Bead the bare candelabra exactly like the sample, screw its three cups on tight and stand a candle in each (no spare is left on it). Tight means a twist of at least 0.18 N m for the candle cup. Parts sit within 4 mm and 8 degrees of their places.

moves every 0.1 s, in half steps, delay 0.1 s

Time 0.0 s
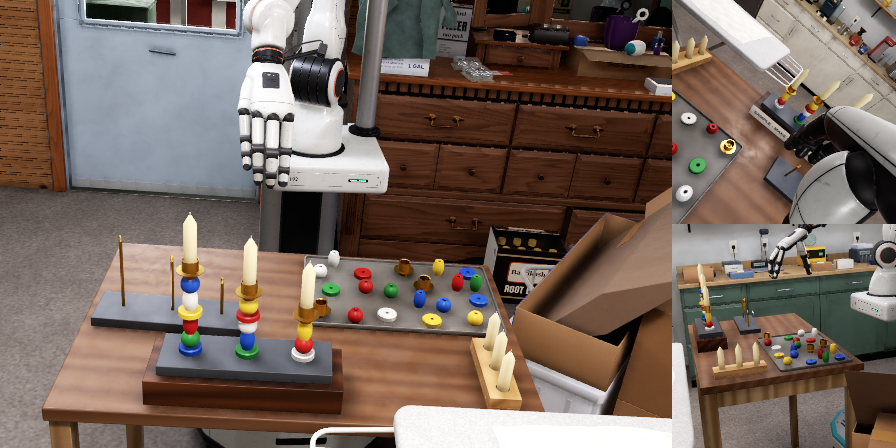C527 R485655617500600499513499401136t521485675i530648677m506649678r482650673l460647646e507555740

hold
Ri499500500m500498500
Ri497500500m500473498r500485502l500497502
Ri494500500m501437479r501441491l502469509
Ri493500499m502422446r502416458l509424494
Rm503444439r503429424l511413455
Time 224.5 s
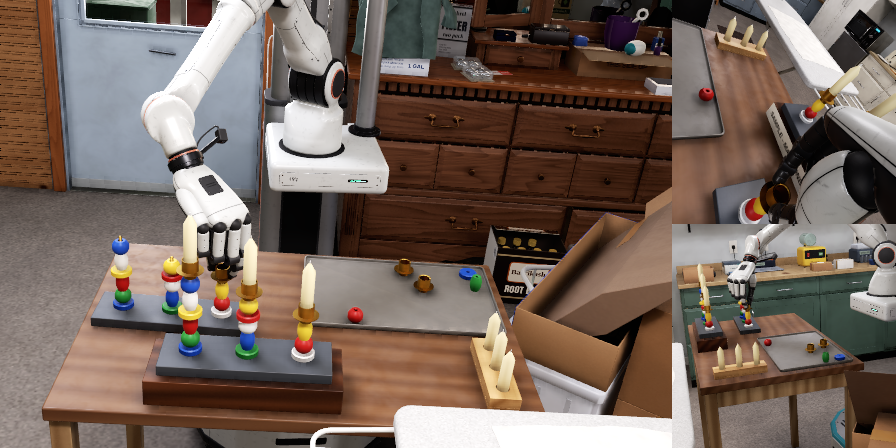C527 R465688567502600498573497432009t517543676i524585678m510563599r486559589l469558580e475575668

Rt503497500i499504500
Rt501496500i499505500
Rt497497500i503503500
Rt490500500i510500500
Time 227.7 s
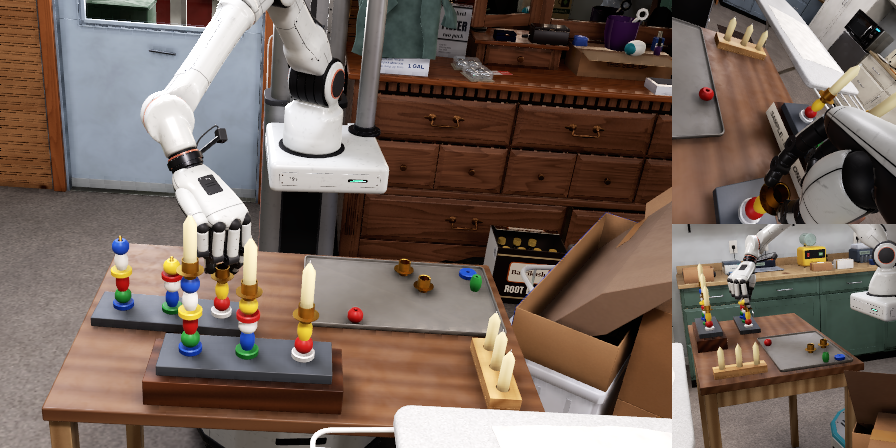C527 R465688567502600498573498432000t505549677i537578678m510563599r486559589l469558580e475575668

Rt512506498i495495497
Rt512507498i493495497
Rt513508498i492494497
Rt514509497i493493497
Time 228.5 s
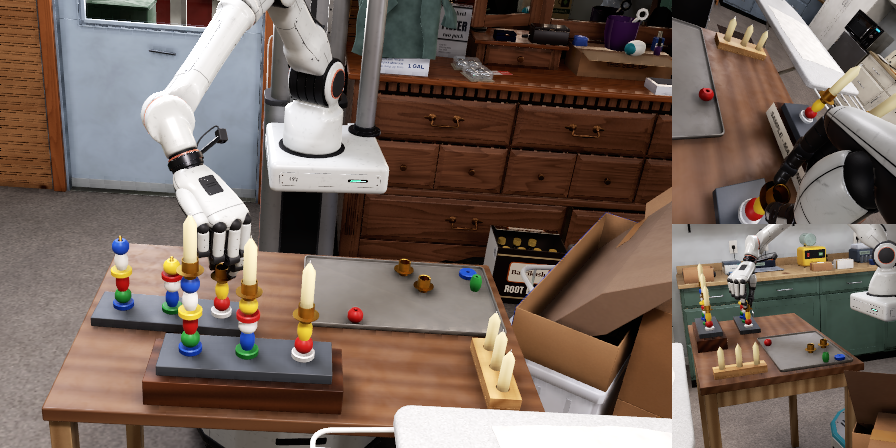C527 R465688567502600498573497432010t521543677i523586678m510563599r486559589l469558580e475575668

Ri499505500
Rt496497499i504503499
Rt489501500i511499500
Rt484506500i516494500
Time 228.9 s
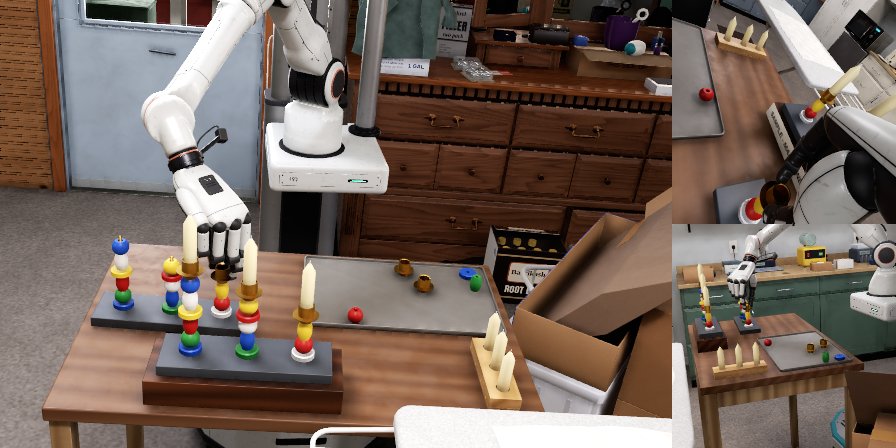C527 R465688567502600498573498432016t519540676i525590678m510563599r486559589l469558580e475575668

Rt484509500i514492500
Rt493510499i507491499
Rt502510499i499490498
Rt508511499i494489498
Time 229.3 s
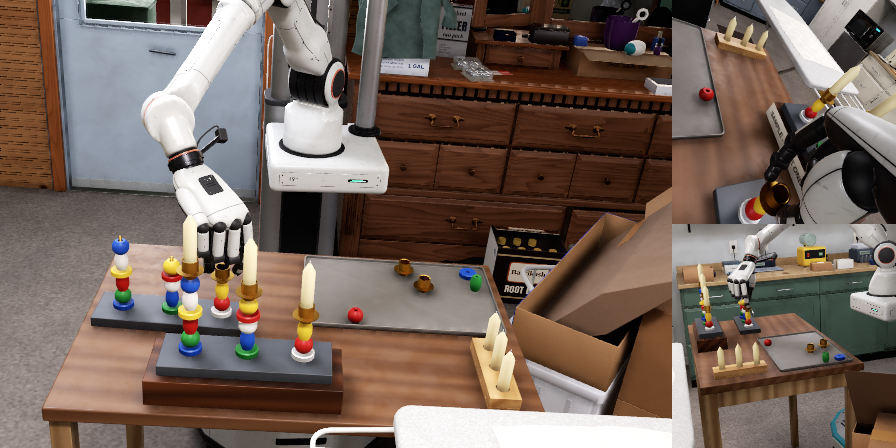C527 R465688567502600498573498432000t503550676i540579677m510563599r486559589l469558580e475575668

Rt510508500i494492498
Rt510507499
Rt511506499i496495498
Rt511506498i495495497
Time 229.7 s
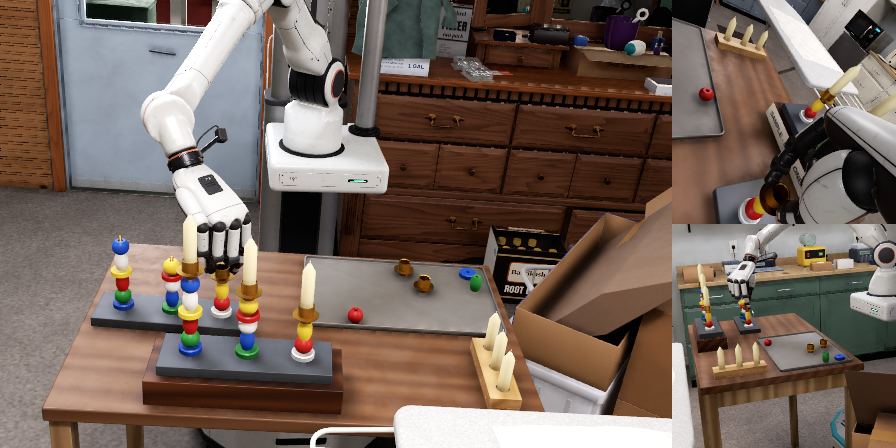C527 R465688567502600498573498432000t505549676i537578678m510563599r486559589l469558580e475575668

Rt512507498i493495497
Rt513507498i493495497
Rt514508498i493494497
Rt513510497i494492497
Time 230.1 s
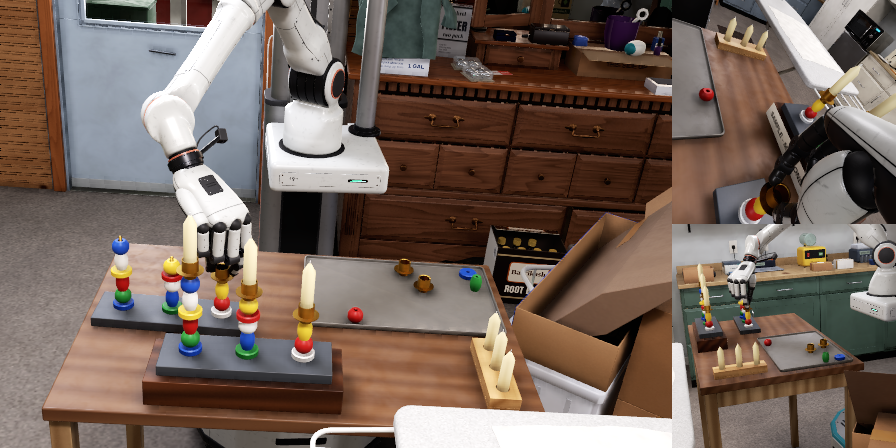C527 R465688567502600498573497432008t513544677i529584678m510563599r486559589l469558580e475575668

Rt511511497i495491497
Rt505500499i496501500
Rt502498500i498503500
Rt501496500i500505500
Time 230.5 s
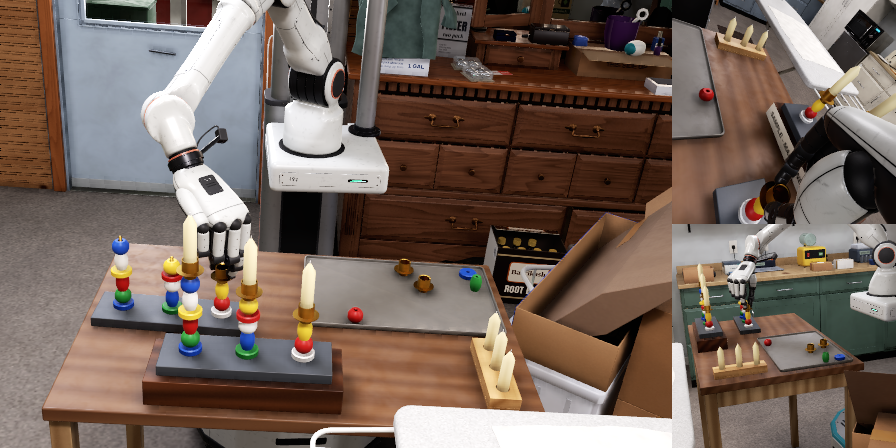C527 R465688567502600498573497432011t521543676i522586678m510563599r486559589l469558580e475575668

Rt498497500i502504500
Rt491499500i508501500
Rt485504500i514496500
Rt483508500i516492500
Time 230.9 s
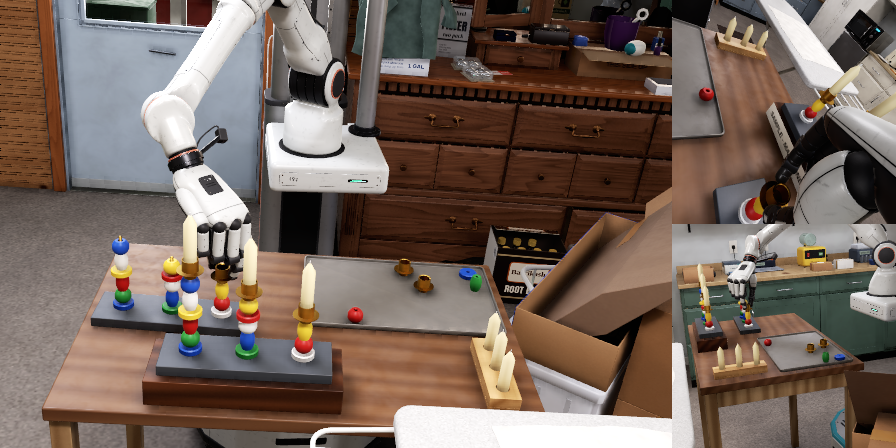C527 R465688567502600498573498432014t513540677i531589678m510563599r486559589l469558580e475575668

Rt489509499i510491499
Rt498510499i502491498
Rt506511499i495489498
Rt510511499i494489497
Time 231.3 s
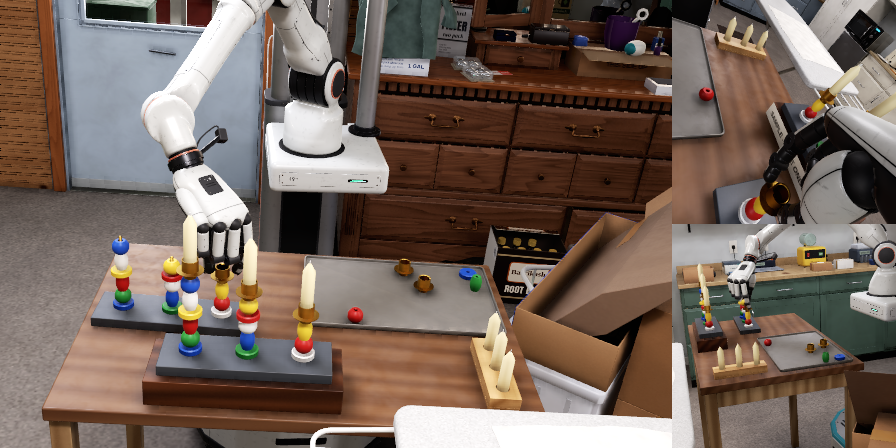C527 R465688567502600498573498432000t503550676i540579677m510563599r486559589l469558580e475575668

Rt510507500i495494499
Rt510506499i496495498
Rt511506499i495495498
R502500502t512506498i494495497
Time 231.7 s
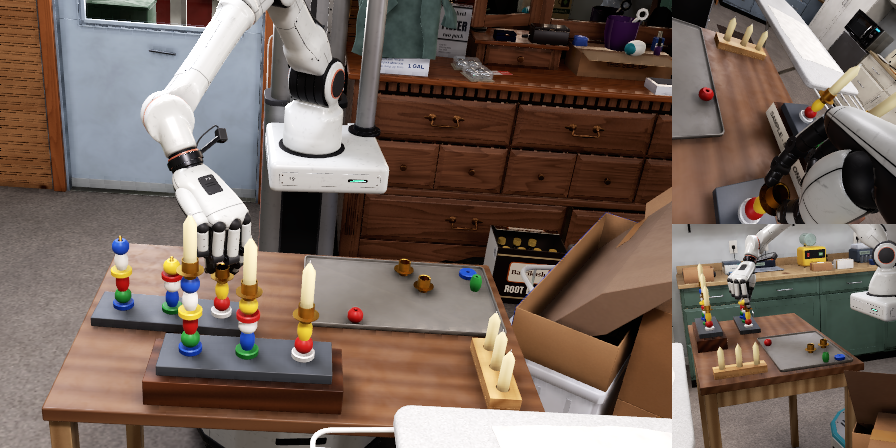C527 R465688567502600498573498432000t506549677i536579678m510563599r486559589l469558580e475575668

Rt513507498i493495497
Rt514508497i493494496
Rt514509497i494493497
Rt512511497i495491497
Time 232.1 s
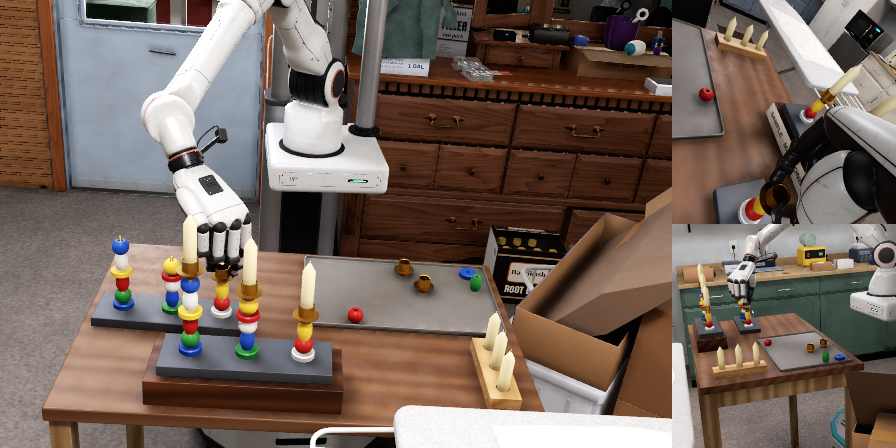C527 R465688567502600498573498432008t516544676i527584678m510563599r486559589l469558580e475576668

Rt509512497i496491497
Rt503499500i497502500
Rt501496500i499505500
Rt499495500i501505500
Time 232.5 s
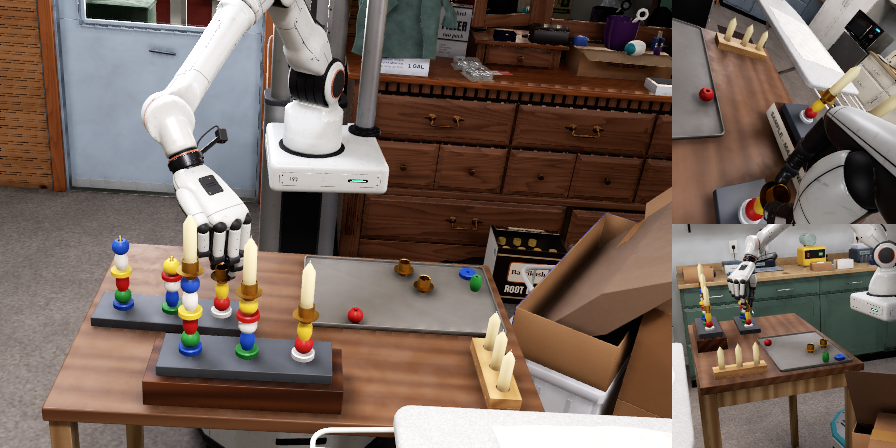C527 R465688568502600498573498432012t522542677i522587678m510563599r486559589l469558580e475575668

Rt494498500i506503500
Rt487502500i512498500
Rt483507500i516493500
Rt486509500i513491500
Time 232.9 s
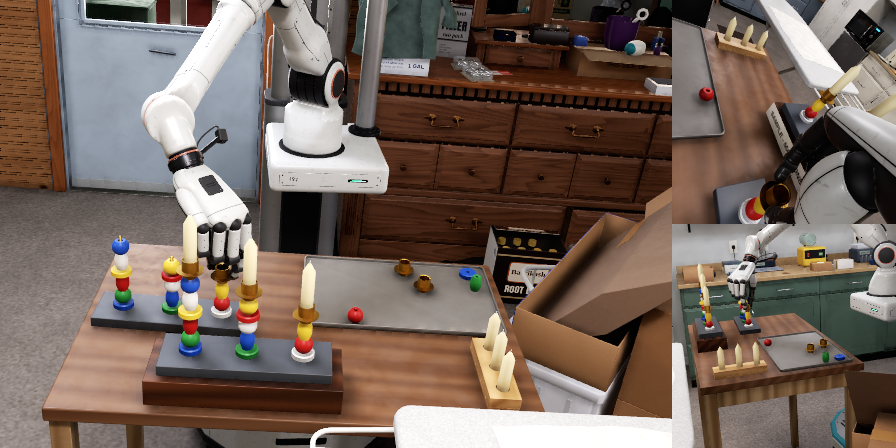C527 R465688567502600498573498432014t512541677i532589678m510563599r486559589l469558580e475575668

Rt495510499i505491499
Rt503511499i497490498
Rt508511499i493489497
R502498502t510508500
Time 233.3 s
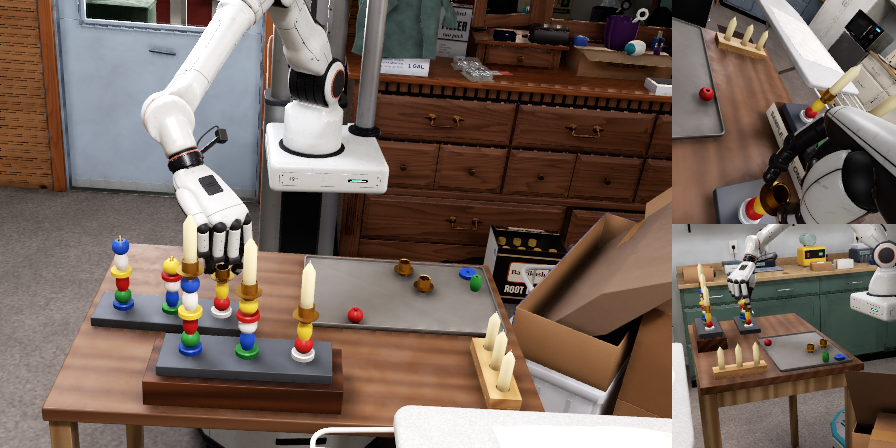C527 R465688567502600498573498432000t504550676i538577677m510563599r486559589l469558580e475575668

Rt510507499i496494498
Rt511506499i496495498
Rt512506498i495495497
Rt513507498i494495497
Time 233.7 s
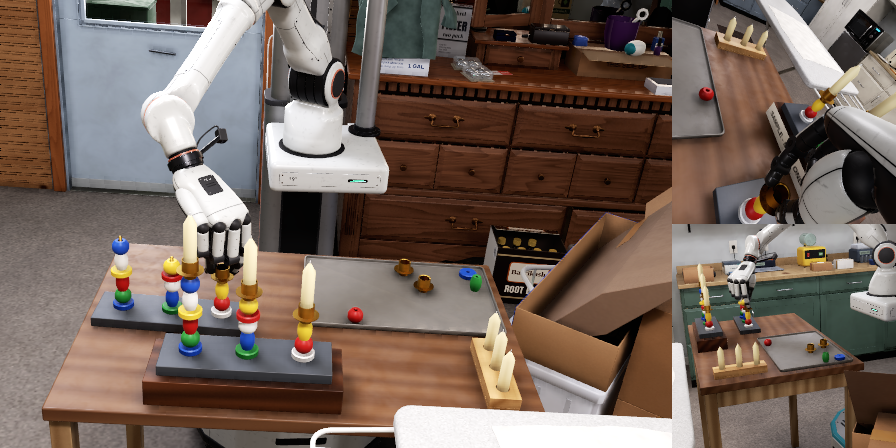C527 R465688567502600498573498432001t506548677i536579678m510563599r486559589l469558580e475575668

Rt514508497i493495497
Rt514509497i493494497
Rt512510497i493492497
Rt510511497i495491497
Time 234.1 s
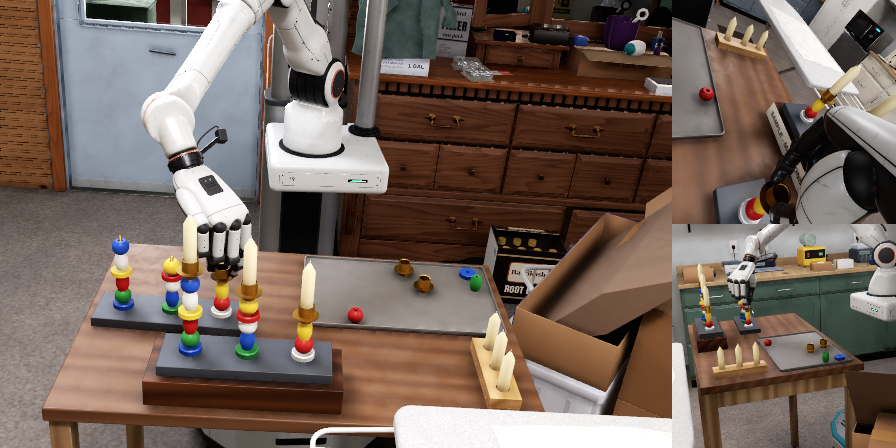C527 R465688567502600498573498432008t516544677i527584678m510563599r486559589l469558580e475575668

Rt504500500i496501500
Rt502497500i499504500
Rt500495500i500505500
Rt496497499i503504499
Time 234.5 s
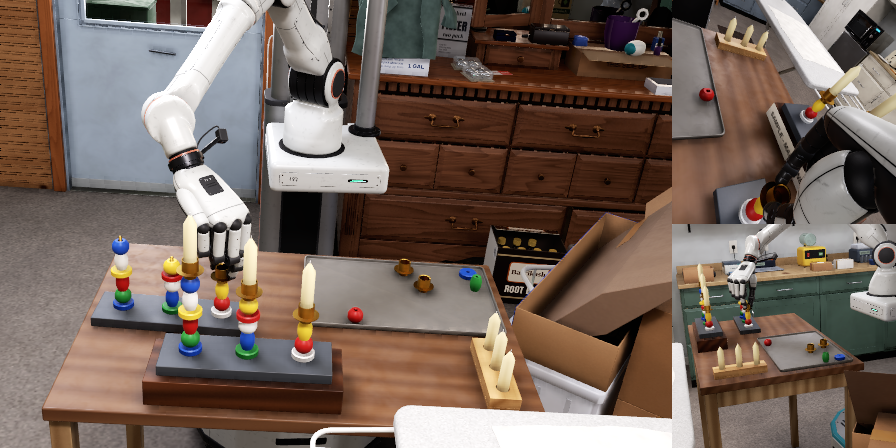C527 R465688568502600498573498432012t521541677i522588678m510563599r486559589l469558580e475575668

Rt489500500i509500500
Rt484506500i515495500
Rt484509500i515492500
Rt491510499i508491499
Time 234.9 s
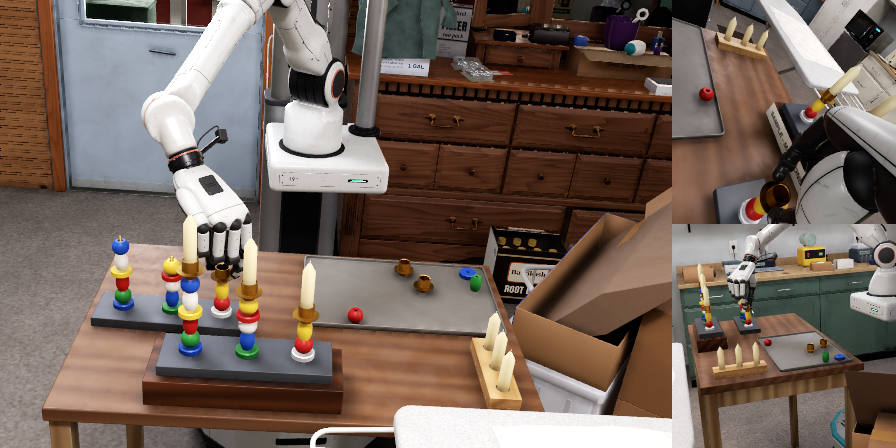C527 R465688567502600498573498432009t505544677i538585678m510563599r486559589l469558580e475575668

Rt500510499i500491499
Rt508511499i495489498
Rt510511499i494489498
Rt510507500i496494498
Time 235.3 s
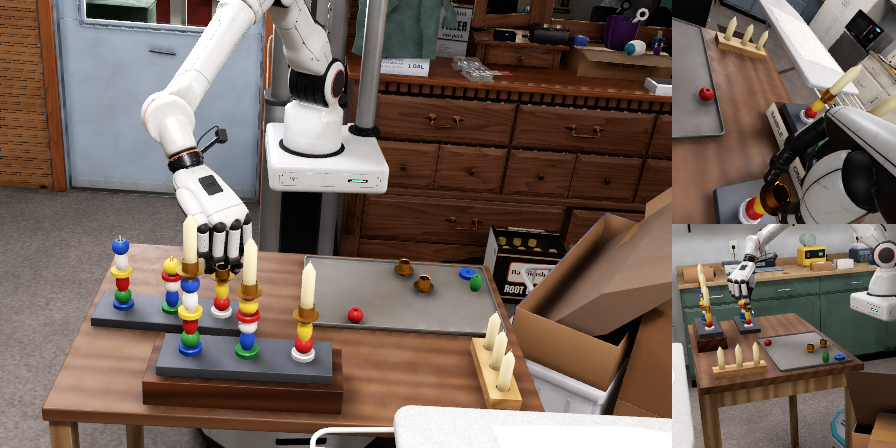C527 R465688567502600498573498432000t504551676i538577677m510563599r486559589l469558580e475575668

Rt511506499i496495497
Rt512506499i495495497
Rt513506498i494495497
Rt513507498i493495497
